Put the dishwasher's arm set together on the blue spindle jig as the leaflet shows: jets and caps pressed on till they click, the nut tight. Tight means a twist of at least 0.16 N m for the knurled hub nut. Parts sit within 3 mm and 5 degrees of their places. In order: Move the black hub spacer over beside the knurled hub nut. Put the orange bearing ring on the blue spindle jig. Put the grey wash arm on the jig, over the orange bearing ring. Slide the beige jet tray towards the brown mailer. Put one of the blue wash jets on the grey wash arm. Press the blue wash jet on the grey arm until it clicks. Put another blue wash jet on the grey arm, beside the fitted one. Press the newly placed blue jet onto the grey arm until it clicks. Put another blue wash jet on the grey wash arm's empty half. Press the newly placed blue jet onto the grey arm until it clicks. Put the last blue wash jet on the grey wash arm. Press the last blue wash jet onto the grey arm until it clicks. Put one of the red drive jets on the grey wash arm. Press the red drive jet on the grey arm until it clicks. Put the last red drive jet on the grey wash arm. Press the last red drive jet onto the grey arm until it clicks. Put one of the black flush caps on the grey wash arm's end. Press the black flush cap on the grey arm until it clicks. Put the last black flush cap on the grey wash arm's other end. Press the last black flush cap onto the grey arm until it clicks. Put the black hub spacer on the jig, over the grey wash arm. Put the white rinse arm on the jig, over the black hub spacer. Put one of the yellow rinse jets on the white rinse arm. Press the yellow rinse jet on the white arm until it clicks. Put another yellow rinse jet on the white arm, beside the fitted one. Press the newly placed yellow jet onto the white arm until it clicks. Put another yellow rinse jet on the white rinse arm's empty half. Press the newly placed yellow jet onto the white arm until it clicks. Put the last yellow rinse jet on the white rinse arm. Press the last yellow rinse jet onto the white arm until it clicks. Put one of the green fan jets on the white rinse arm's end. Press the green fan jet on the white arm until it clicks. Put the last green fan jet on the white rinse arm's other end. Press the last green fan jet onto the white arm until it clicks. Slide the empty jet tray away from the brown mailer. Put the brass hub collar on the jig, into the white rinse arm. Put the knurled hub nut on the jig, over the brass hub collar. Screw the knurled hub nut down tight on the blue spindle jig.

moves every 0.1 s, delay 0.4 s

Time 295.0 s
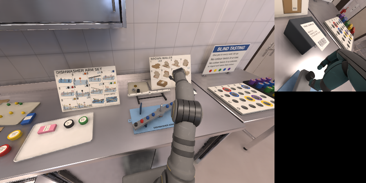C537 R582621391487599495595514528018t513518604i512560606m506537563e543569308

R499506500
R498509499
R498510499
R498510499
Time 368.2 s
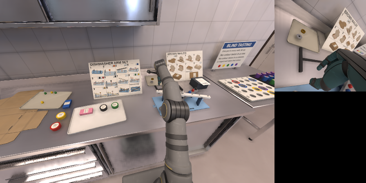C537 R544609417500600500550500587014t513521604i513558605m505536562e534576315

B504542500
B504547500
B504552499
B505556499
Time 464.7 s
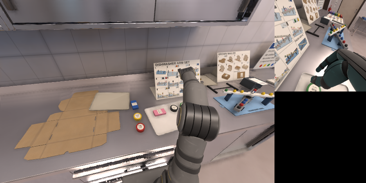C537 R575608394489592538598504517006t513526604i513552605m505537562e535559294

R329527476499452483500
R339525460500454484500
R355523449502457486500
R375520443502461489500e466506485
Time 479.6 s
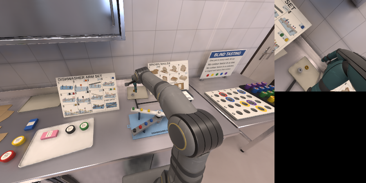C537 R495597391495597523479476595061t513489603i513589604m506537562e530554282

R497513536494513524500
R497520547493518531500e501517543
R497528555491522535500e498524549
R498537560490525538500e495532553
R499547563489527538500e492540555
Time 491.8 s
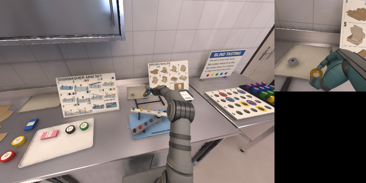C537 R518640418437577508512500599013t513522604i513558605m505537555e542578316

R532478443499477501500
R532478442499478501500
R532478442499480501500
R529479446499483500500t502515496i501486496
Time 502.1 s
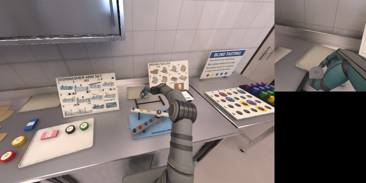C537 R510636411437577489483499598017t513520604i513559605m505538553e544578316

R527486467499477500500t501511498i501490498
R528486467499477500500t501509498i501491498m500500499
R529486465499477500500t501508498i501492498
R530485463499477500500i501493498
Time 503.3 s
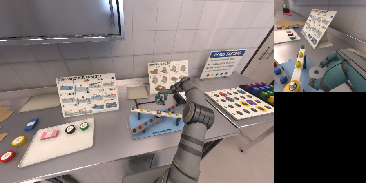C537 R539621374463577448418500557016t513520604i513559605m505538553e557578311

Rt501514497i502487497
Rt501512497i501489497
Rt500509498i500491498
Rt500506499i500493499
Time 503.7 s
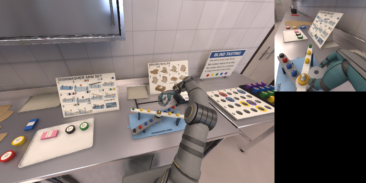C537 R542620371466577446416500554016t513520605i513559605m505538553e558578310

R499500500t500505499i500494499m500500501
Ri501495499m500500502
Rt500504499i501496499m500499503
Rt500503499i501497499m500499503
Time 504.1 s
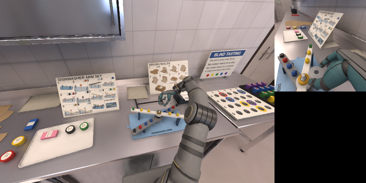C537 R541620371466577446416500553016t513520605i513559605m505538553e558578310

Rt500504499i500496499m500499503
Rt501508498i501492498
R499500499t501513497i501487497m500501500
R496502493t502518496i503483496m500501498
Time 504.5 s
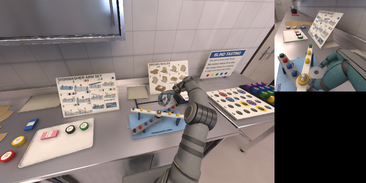C537 R541620371466577446416500553017t513519605i512560605m505538554e557578310

R492504486t502518495i503482495
R488506481i503483495m500500498
R487507479t501515496i501485496m500500498
R490509485t501513497i501487497
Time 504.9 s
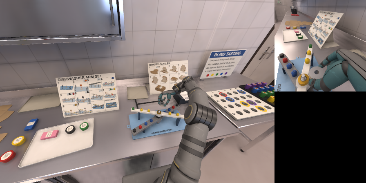C537 R541620371466577446415500553016t513520604i512559605m505537557e557577310

R494510491t501512497i501488497
R498510497t501511498i502489498
R499509499t501509498i502490498
R500507500t500509498i502491498
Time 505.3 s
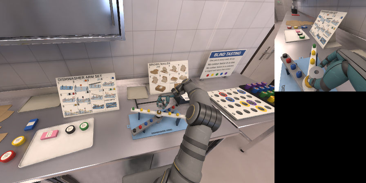C537 R538622365466577446416500554015t513520604i513559605m505537554e556572305

Rt500508498i501492498
hold
Rt500510498i500492498
Rt500513497i501489497
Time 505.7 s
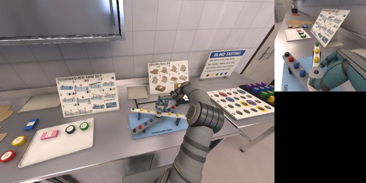C537 R536626363466577446416500554016t513520605i513559605m505537553e555571304

Rt501515497i502487497
Rt500508499i501493499
Rt500499500i500501500
hold
Rt500498500i500502500
R499499500503498498500t500498500i500502500
R499497499509495496500t500497500i500503500
R499495499514493494500t500495500i500505500m500499503
R499495498517491493500i500505500m500500505
R499495498518491493500m500500505
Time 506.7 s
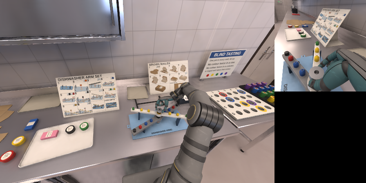C537 R536627363466577446416500554019t513517605i513560605m505537553e556571304

R498495498518490493500m500500505
R498495498518490492500m500500504
R499496498518490492500m500500504
R499496498519490492500m500500502
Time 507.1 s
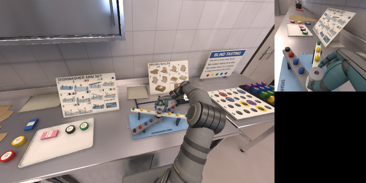C537 R536626363474585455412498548025t513513605i513564605m505537556e554568301

R499496498518491493500
R498496498518491493500
R498497498518491493500
R498501498515492494500
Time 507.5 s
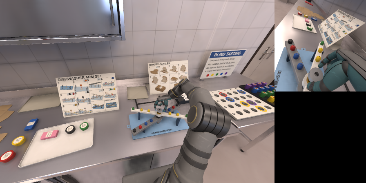C537 R536625363486595472407497537027t513512605i513566605m505537561e550563296

R499507498509495496500
R499509499t500505500i500495500
R500507500501499499500
Rt500505500
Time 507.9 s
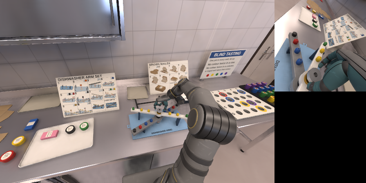C537 R536624363496600492403499526027t513512605i513566605m505537562e546558289

Rt500505500i500496500
Rt499500500i500496500
Rt500502499i500499500
Rt500507498i500495499m500500499
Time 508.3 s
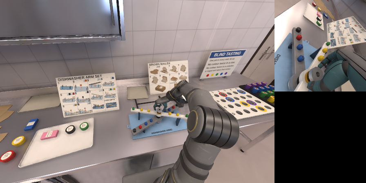C537 R536626362500600500402500521023t513515605i513563605m505537562e545557287

Rt501513497i501490498m500500497
R500500501500503500500t500509499i501493499
R499500501500522500500t500509499i501493499m500500497
R499500500500544500500m500500497
R499500500500561500500t500512498i500491498
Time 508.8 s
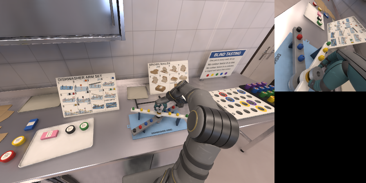C537 R536627362500600500402500521018t513518604i513559605m505537561e545557287

R500500500501568500500t502514497i501490497m500500497
R500500500501569500500t504516497i501488497
R500499500501568500500t505518496i502486496m500500498
R500499500501566500500t505519495i502483495m500500498e459502471
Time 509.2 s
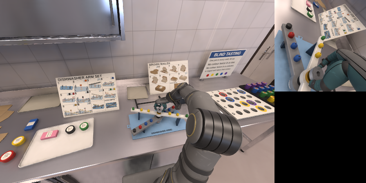C537 R536627363501600499418501557017t511518604i513558605m505537557e539554279

R499498500502563500500t505519494i502481494m500500498
R499498501502564500500t505517495i502482495m500501498e435514494
R498498501502566500500t504516496i502483495
R499500501501569499500t504514497i502484496
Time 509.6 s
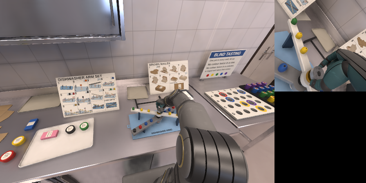C537 R536627362501600498474502597016t511520604i513559605m505537555e530552269

R500501501500570499500t504512497i502485496e414550533
R500502500499571499500t504510498i502487497
R500502500499571499500t503507498i502489497
R500502500499571499500t502505499i502491498
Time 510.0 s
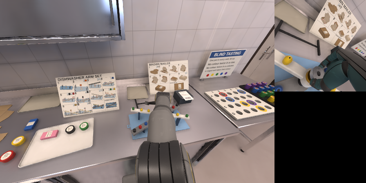C537 R536626362499600500547500588015t512521604i512560605m505538553e511556264

R499502500500571499500i501491498
R499501500500557499500t500502500i500496500
R499501500499535500500t499500500i499500500
Rt500499500i500501500
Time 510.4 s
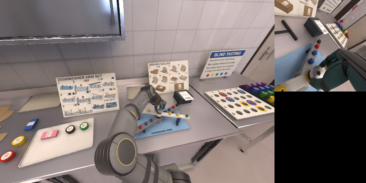C537 R536626363500600500597500526016t513521604i512560605m505538553e486573277

Rt500498500i500501500
R501500500500486500500t500497500i500501500
R501500500500463500500t500496500i500502500
R501499500500443500500t500493500i500505499m500499504
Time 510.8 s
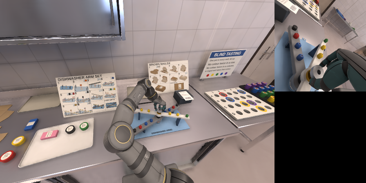C537 R536627362500600500594500467017t513521604i512562606m505538553e483585294

R500499500500434500500m500498506
R501499500500430500500m500498506
R501499500500429500500i501500500m500500505
R501499500500429499500m500501504
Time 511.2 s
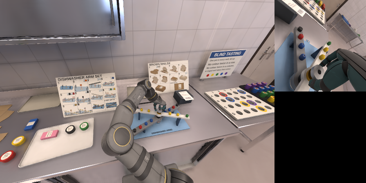C537 R536627362500600500599500488021t513518604i512565606m505538553e483583291

R501500500501430499500i500498500
R501503500500433499500m500500502
R502506500499437500500
R502506501499438499500
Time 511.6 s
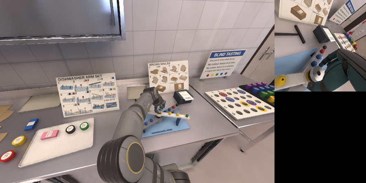C537 R536626363500600500577501564027t513513604i513568605m505536560e491567273

R502504501499436499500
R501501501500433500500
R501500502501430501500
R500499502501429501500
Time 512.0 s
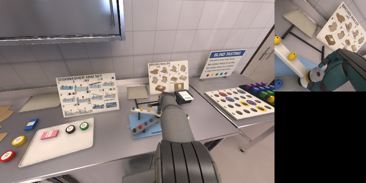C537 R536626362500600499501501600027t513512604i512566605m505536562e523553264

R501498502501429501500
R501498501500429501500t500504500i500496500
R501498500500429501500t500505500i500495500
R501499500499437501500
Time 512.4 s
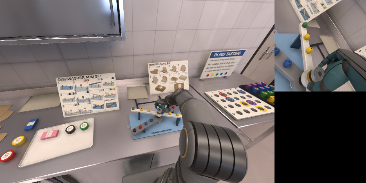C537 R536627362501600499438502578027t513512604i512566605m505536562e533553272

R501499500499458500500t499499500i500496500
R501499501500479500500i500496500
R501498500500493500500
Rt500504500
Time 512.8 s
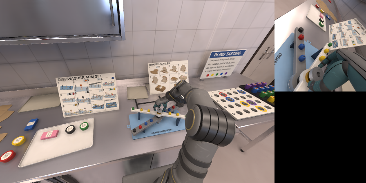C537 R536627362500600500400500498022t514515604i512562605m505536562e546560292

R500499500t501512498i501491498m500500498
Rt502520496i503484496m500500497
R500500500500514500500t502521495i503481494
R499499500500536500500t502521495i503480494m500500497
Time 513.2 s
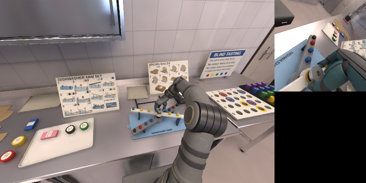C537 R536627362500600500402500480022t512514604i513560605m505536562e547562296

R500499500500556500500t502521494m500500497
R500499500500566500500t503522494
R500500500501570500500i501482494m500500497
R500500499501571500500t504520494i501483494
